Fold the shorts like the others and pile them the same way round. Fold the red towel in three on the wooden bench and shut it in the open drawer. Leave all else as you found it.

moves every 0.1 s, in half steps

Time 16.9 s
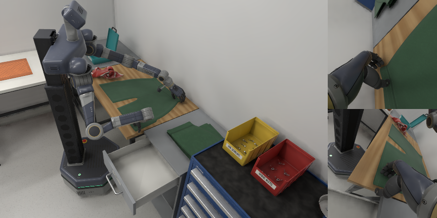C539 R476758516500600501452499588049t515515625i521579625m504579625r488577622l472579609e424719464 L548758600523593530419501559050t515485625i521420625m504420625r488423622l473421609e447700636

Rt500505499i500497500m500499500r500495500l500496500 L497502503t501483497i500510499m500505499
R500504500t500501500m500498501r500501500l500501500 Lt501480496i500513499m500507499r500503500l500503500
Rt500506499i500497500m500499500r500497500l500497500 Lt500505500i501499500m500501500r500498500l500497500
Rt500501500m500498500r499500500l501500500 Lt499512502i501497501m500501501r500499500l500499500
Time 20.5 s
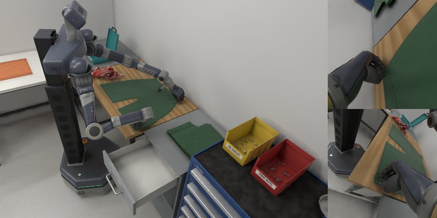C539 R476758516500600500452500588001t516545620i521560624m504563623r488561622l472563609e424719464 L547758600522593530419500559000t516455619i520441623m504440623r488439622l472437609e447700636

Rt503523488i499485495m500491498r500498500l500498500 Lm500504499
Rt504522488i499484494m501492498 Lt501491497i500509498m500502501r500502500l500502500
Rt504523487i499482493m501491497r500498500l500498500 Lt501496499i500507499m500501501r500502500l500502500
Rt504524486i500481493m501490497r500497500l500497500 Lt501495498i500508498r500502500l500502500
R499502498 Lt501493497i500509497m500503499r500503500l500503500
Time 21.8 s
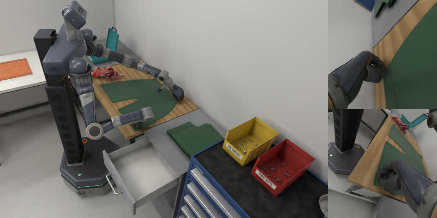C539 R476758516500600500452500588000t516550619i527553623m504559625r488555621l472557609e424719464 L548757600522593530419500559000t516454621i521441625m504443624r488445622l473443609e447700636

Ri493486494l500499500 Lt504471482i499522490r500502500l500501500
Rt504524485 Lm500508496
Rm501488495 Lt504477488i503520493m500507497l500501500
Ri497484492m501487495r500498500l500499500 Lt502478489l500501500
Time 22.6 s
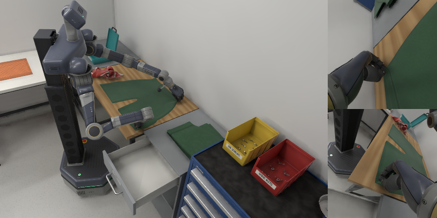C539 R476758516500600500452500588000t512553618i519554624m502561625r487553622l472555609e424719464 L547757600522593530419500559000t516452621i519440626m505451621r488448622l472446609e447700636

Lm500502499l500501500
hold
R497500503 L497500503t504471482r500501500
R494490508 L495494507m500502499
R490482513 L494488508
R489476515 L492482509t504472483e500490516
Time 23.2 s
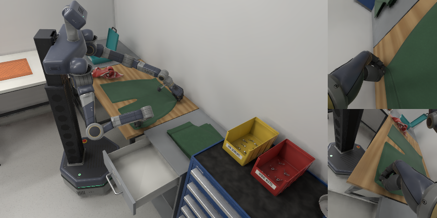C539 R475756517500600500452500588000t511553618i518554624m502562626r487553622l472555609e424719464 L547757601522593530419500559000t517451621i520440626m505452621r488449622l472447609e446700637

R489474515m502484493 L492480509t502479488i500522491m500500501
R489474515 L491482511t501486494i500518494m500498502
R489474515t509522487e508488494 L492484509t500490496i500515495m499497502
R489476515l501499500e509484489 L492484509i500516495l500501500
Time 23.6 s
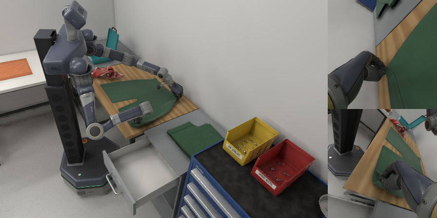C539 R473751520500600500452500588000t510553618i518554624m502562626r487553622l472555609e425717463 L546753603522593530419500559000t517452621i521440627m505451622r488449622l472447609e446699641

R487476513e511482488 L492482509r500501500
R489476515i502482492r500499500e511482488 L492482509
R489478512e511484491 L494484508t500488495
hold
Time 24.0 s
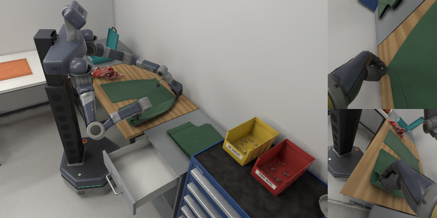C539 R471746523500600500452500588000t510553618i518554624m501562627r487552622l473554609e426714460 L545750605522593530419500559000t516452622i522441627m504449623r488450622l472448609e445698644

R497496503 Lm500501500
Ll500501500
Li498515495
hold
Lr500501500
R495496504 L497496503i498516494
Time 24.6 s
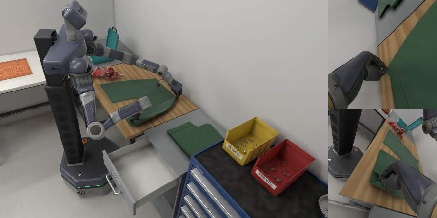C539 R471745523500600500452500588000t510553618i518553624m501562627r487552622l473554609e427714460 L545749605522593530419500559000t516452622i522441627m504449624r488451622l472449609e445698644

R491488511 L494492508
R487478519 L490486513
R484472524500498500500 L487482516500502500500
R482470525 L487482516
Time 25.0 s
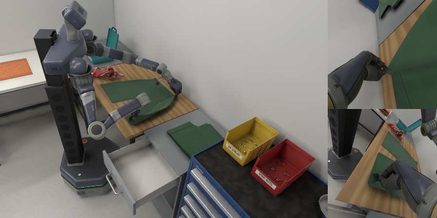C539 R468741527500600500452500587000t510553618i518553624m501562627r487552622l473554609e428713461 L543747607522593530420500560000t516452622i523442627m504449624r488451622l472449609e444698646

R481470527 L487482516
R479470528 L487480519
R479468528 L487480519500502500500
R477466529 L487480519
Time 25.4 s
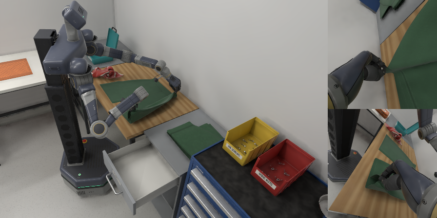C539 R464734533500600500452500588000t510553618i518553624m501562627r487552622l473554609e431712462 L541743611523593530420500561000t516452622i523442627m504449624r488451622l472449609e442698650

R476464530e523484502 L486478517
R477464532 L485478520
R477464532 L484478521500502500500
R476464533 L484478521
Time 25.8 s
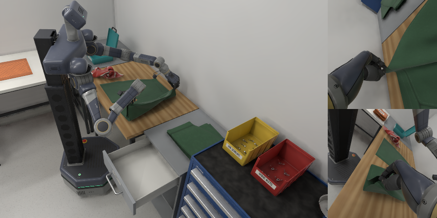C539 R460726540500600500452500587000t510553618i518553624m501562627r487552622l473554609e436709463 L538738615523593530421500561000t516452622i523442627m504449624r488451622l472449609e440697655

R475464536 L484478521
R475466536500498500500 L484478521500502500500
R473466536 L482478523
R473464536 L482478523
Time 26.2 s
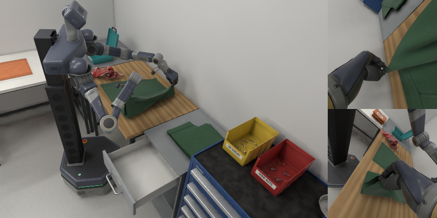C539 R455719547500600500451500587000t510553618i518553624m501562627r487552622l473554609e443706466 L535734620523593530422500562000t516452622i523442627m504449624r488451622l472449609e437697659

R472466539 L482478523500502500500
R472468539 L482480525e487490522
R472470539 L482480525
R472470539t510523486e536472525 L484482524500502500500
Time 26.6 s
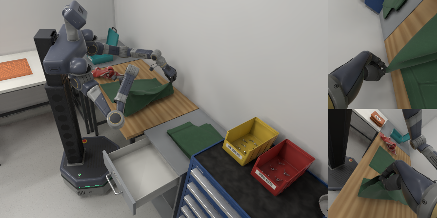C539 R449712556500600500451500587000t510553618i518553624m501562627r487552622l473554609e451702471 L531729625524593530422500563000t515452622i523442627m504449624r488451622l472449609e433695664

R471472540 L481484524
R471474540 L481484524500502500500
R469478541502498499500 L482486525
R469480541 L482486525500502500500
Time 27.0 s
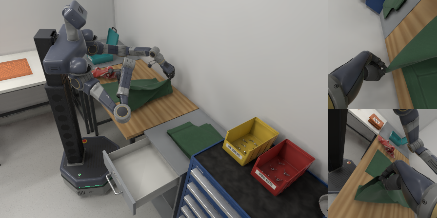C539 R443707565500600500450500587000t510554618i518554624m501562627r487552622l473554609e459696478 L528726630524593529423500564000t515452622i523442627m504449624r488451622l472449609e430695668

R471482540 L481488524
R469484541 L479490525500502500500
R469488541e526476541 L481492527
R469490541e523478540 L482494525498502501500
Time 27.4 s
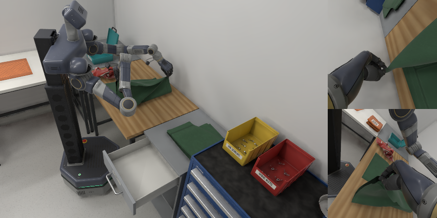C539 R437704574500600500450500587000t510554618i518554624m501562627r487552622l473554609e466691487 L524725636525593529424500565000t515452622i523442627m504449624r488451622l472449609e425696671

R469494541e522482545 L482496525
R469498541e519486544 L481496524500502500500
R469502541 L479498525
R469504541500498500500 L479500525500502500500
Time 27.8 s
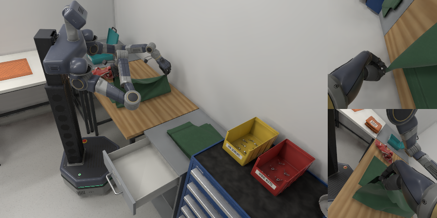C539 R431704584500600500450500587000t510554618i518554624m501562627r487552622l473554609e470687497 L520725642525593528425500566000t515452622i523442627m504449624r488451622l472449609e421697674

R469508541 L481504524500502500500
R471510540 L482506525500502500500
R471514540 L482508525e481502511
R471518540 L481508524500502500500
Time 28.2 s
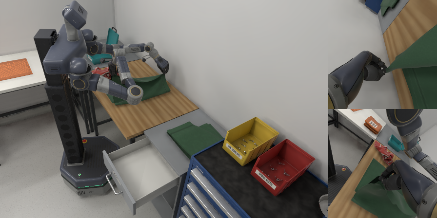C539 R425707593500600499449501586000t510554618i518554624m501562627r487552622l473554609e472686508 L516726648525593527426500567000t515452622i523442627m504449624r488451622l472449609e416698676

R470520538 L481510524
R470522538 L482512523
R470524538e498502538 L482514523501502502500
R471526537e497502537 L481514521
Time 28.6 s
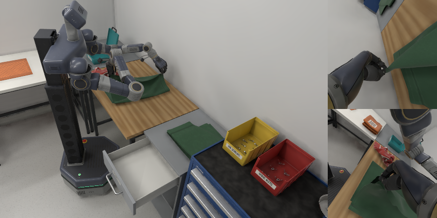C539 R418712602500600499449501586000t510554618i518554624m501562627r487552622l473554609e472687518 L513729653525593527427500568000t515452622i523442627m504449624r488451622l472449609e411700678

R473528536503498500500e494508536 L482516523500502500500
R471530537 L481518521
R473532536 L482518523500502500500
R473534536500500500500 L484516521
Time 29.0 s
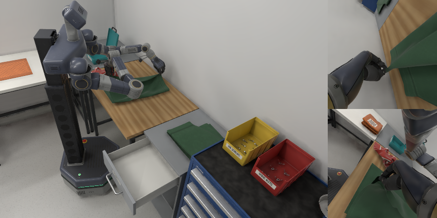C539 R413718609500600500448500586000t510554618i518554624m501562627r487552622l473554609e470689527 L510733658526593527428500569000t515452622i523442627m504449624r488451622l472449609e406703678

R473536536 L483518520500502500500
R474536535 L483520520t502488495
R474536532 L484520521
R474536532 L485520520500502500500
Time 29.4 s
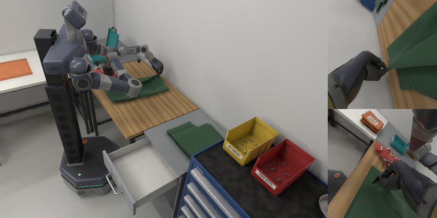C539 R407727618500600500448500586000t510554618i518554624m501562627r487552622l473554609e467692535 L506738663526593526429500570000t515452622i523442627m504449624r488451622l472449609e402706678

R476536530 L486520517m501501499l500501500
R476536530e485510528 L484520518
R477536529e485506528 L484520518
R477536529 L486520517502502499500
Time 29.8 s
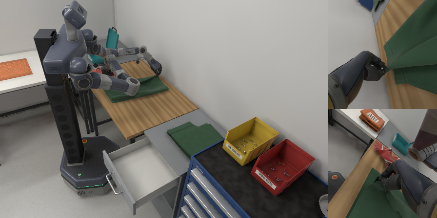C539 R403736626500600499448500586000t510554618i518554624m501562627r487552622l473554609e463694542 L503743668527593526429500571000t515452622i523442627m505449623r488451622l472450609e398709678

R478534526 L487520516
R479534525502498499500 L486520514
R479532525 L486518514501502502500
R481532524 L489516515e491500502
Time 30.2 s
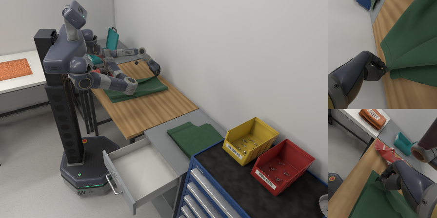C539 R398743632500600500447500585000t510554618i518554624m501562627r487552622l473554609e459698547 L500748671527593526430500572000t515451622i523442627m505449623r488451622l472450609e395711677

R482530523 L489516512e493500501
R482528523 L489514512
R484524521 L489514512
R486522514 L491512511
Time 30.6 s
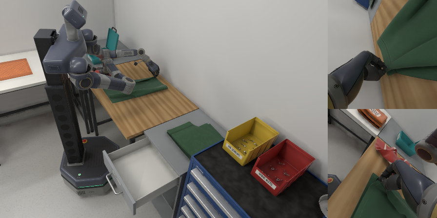C539 R396749636501600500448501585000t510554618i518554624m501562627r487552622l473554609e455700552 L499751674527593526430500572000t515451622i523442627m505449623r488451622l472450609e393712676

R491512508501500502500 L494506505500502500500
hold
Rm503483492
hold
hold
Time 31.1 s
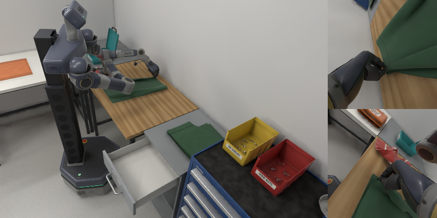C539 R395750638500600500448500585000t510554618i518554624m501562627r487552622l473554609e454701553 L498752675527593526431500572000t515451622i523442627m505449623r488451622l472450609e393712676

hold
R497498497 L499496496
R498498494
hold
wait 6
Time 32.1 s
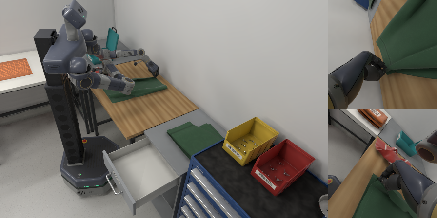C539 R395750637500600500448500585000t510554618i518554624m501562627r487552622l473554609e454701552 L498752675527593526431500572000t515451622i523442627m505449623r488451622l472450609e393712676

R494504502 L497502500
R491510505 L497508503
R491512505 L497510505
R491510505 L495508507
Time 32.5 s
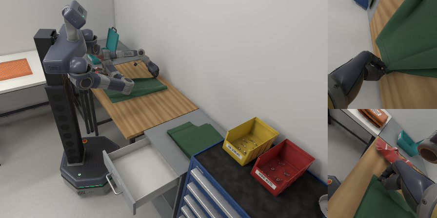C539 R393752638500600500447500585000t510554618i518554624m502562627r487552622l473554609e453702553 L498753675527593526431500572000t515452622i523442627m505449623r488451622l472450609e392713676

R491510505 L495506504
R493508504 L495504504
R493504504 L495502504
R493502504t509522486 L497502503
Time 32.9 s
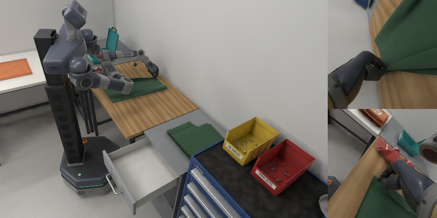C539 R392754640500600500447500585000t510554618i518553624m502562627r487552622l473554609e452702555 L497755677527593526431500572000t515452622i523442627m505449623r488451622l472450609e392713676

R494502502t508514493i502486494m503486494r500501500l500501500 L496500501t501494497i498512495m500499500r499498500l500497500
R496500501t506495502i502497499m503493497r500506500l499506500 L496498501t500504501i498506498m499496502r499494500l501494500
R496498501t505480506i502507501m502499498r500508499l499509500 Lt500515502i498497498m499490502r500489500l500490500
R494498502t504479506m501497498r500507500l500507500 L497498500t500513503i499500499m500493502r500492500l500493500
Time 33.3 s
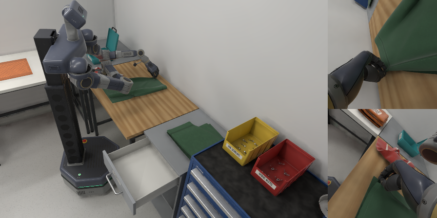C539 R391754641500600500447500585000t513544621i521556624m504560626r487558621l472561609e451702555 L497755677527593526431500572003t515460623i521442625m504443625r487443621l472442609e392714675

R494498502t504473505i500513501m501504498r500511500l500508500 Lt501519502i499492499m500489501r500489500l500492500
R497498503t501489502i500505501m500503500r500505500l500503500 L497496500t500507500i500497500m500497500r500496500
R498496501t500491500i500508500m500508500r500508500l500508500 L497496500t500509500i500491500m500491500r500491500l500492500
Rt499499500i500503500m500504500r500503500l500504500 L497496500t500501500i500497501m500498500r500497500l500495500
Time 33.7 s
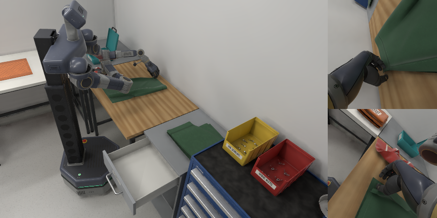C539 R391754642500600500447500585022t515527625i521564625m504564625r487565621l472566609e450702556 L497755678527593526431500572020t515471624i521437625m504436625r487436621l472435609e391713676

R499498498t500494500i500508500m500508500r500508500l500509500 L497496500t500508500i500491500m500491500r500491500l500490500
R499496498t500498500i500503500m500503500r500503500l500503500 L496496501t500503500i500497500m500497500r500497500l500495500
R499490498t500494500i500506500m500506500r500506500l500506500 L496490501t500507500i500493500m500493500r500493500l500492500
R499482498t500497500i500503500m500503500r500502500l500503500e505486506 L494484502t500502500i500497500m500498500r500498500l500497500
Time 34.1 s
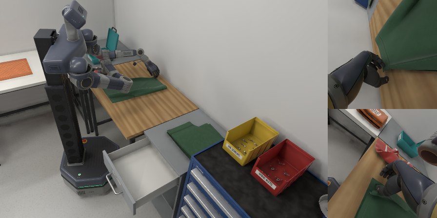C539 R391752642500600500447500585035t515522625i521572625m504572625r487573622l472575609e450702557 L496754679527593526431500572035t515478625i521428625m504428625r487428622l472425610e391713676

R499474498t500495500i500505500m500505500r500505500l500505500 L491476502t500505500i500494500m500495500r500494500l500495500
R497468497r500503500 L488468502t500502500i500498500m500498500r500497500l500498500
R497464497t500496500i500504500m500504500r500504500l501504500 L485464504t500505500i500496500m500495500r500495500l500496500e492484512
R499462498500502500500t500497500m500503500 L485464504500498500500t500503500m500497500r500498500e489484512
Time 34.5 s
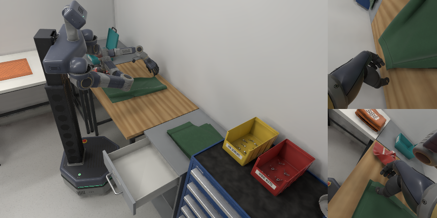C539 R391746642500600500448500585044t515517625i521577625m504577625r487577622l472579609e452698558 L494747680527593526431500572043t515482625i521424625m504424626r487423622l472421610e389711678

R502464496500512500500r500502500 L485466504497492500500t500503500i500497500r500498500l500497500e489488509
R504466492500522500500i500501500l500501500 L483466504494486502500m500499500
R510468487500526500500t500499500 L480466504495482504500
R514468483500526500500t500499500i500501500r500501500 L480466504495482504500t500501500m500499500r500499500
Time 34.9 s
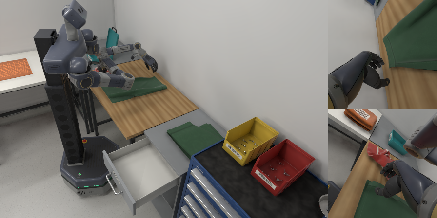C539 R392738640500600500462500592047t515516625i521578625m504578625r487578622l473581609e454695557 L490740681523594526424501564047t515484625i521422625m504422626r487422622l472419610e386709679

R520466478500526500500 L477466504494482502500
R527466473499528498500 L474466503494482502500
R530466467499528498500e522486479 L471464503495482504500
R535466463500526500500t500499500i500501500m500501500l500501500e524484475 L470464504495482504500t500501500i500499500m500499500r500499500l500499500
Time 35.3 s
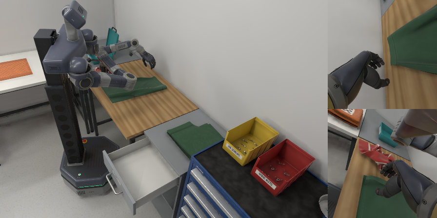C539 R398732635500600500479500598048t515515625i521578625m504578625r487579622l473581609e458693553 L485734682518595525416502555048t515485625i521422625m504421626r487421622l472419610e383708680

R541468458500526500500 L467464504494482502500
R545466454500526500500m500501500r500501500l500501500 L464462504494484502500i500499500
R550466451499526498500 L461462504495482504500
R553466448499526498500t500499500m500501500l500501500 L461462504495482504500t500501500i500499500l500499500
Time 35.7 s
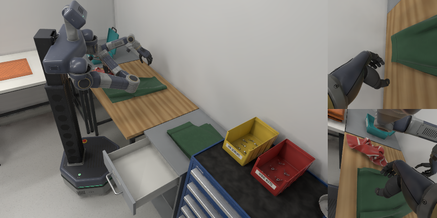C539 R409724624500600500502500600050t515515625i521579625m504579625r487580622l473582609e463691545 L476725684512597523409502541050t515485625i521421625m504421626r487420622l472418610e378706681

R556466443500528500500e526486450 L459462503494482502500e475482508
R561464439499528498500i500501500 L456460503494482502500m500499500r500499500
R564464436499526498500 L453460503494482505500
R567464434500526500500r500501500 L451458504494484505500
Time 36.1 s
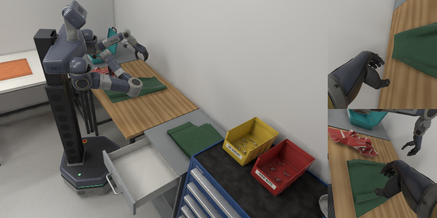C539 R423716611500600501522499597051t515514625i521580625m504580625r487580621l473582609e469689532 L467717685507598519404501529051t515486625i521420625m504420626r487420621l472418610e372703683

R570464431500526500500e518488425 L451458504495484504500
R567466434497524500500e517486426 L453460503494484502500
R542478457497516500500e508490457 L470476502496490501500
L487492500498496501500
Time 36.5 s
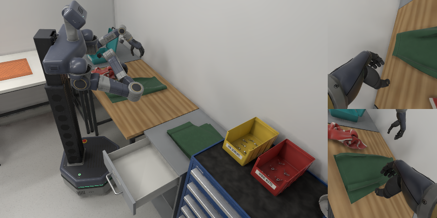C539 R435711600500600501537500593051t515514625i521580625m504580625r487581621l473582609e472687518 L459711685504598517402501520051t515486625i521420625m504420626r487420621l472418610e366700683

R499500498 L497498500
hold
hold
hold
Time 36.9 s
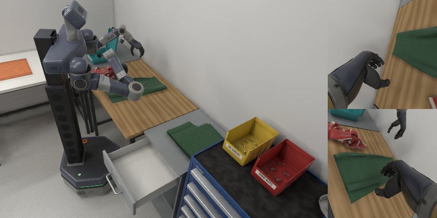C539 R435711600500600500537500593051t515514625i521580625m504580625r487581621l473582609e472687518 L459711686503599517402500520051t515486625i521420625m504420626r487420621l472418610e367700683

hold
L499498496
hold
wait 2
R492522496500488500500t500496500i500503500m500503500r500503500l500503500
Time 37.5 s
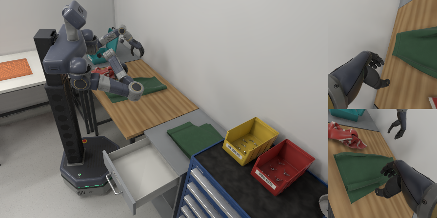C539 R435711600500600500536500593051t515514625i521580625m504580625r487581621l473582609e472687518 L459711685503599517402500520051t515486625i521420625m504420626r487420621l472418610e367700683

R486544496500476500500i500504500m500504500r500504500l500504500
R483552496502474499500t500494500i500506500m500506500r500505500
R483550496502474499500t500497500i500503500m500504500l500503500
R482548494501472502500t500494500i500505500m500505500r500505500l501503500e489526468
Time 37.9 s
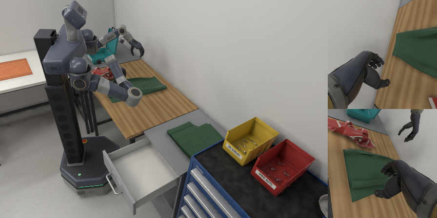C539 R432721600501600500519500598062t515509625i521585625m504585625r487586622l472587609e470695513 L459711685503599517402500520051t515486625i521420625m504420626r487420621l472418610e367700683

R485548494501472502500t500496500l500504499
R488546495500474500500t500494500i500506500m500506500r500506500l500505498
R489544496500474500500m500504500r500504500
R489544496500474500500t501494500i500506500m500506500r500506500l499507497
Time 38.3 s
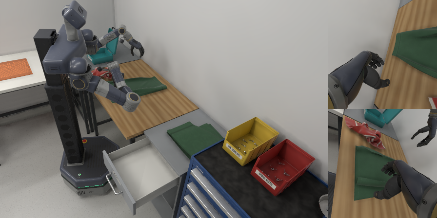C539 R429730599500600500501500600072t514504625i521590625m504590625r487591622l473589609e467699507 L459711685503599517402500520051t515486625i521420625m504420626r487420621l472418610e367700683

R490542498500474500500
R492540496500474500500t500494500i500506500m500506500r500506500l499507497
R493538495500474500500l499507497e497502487
R495538497503472500500t500495500i500505500m500506500r500505500l500507497e498498488
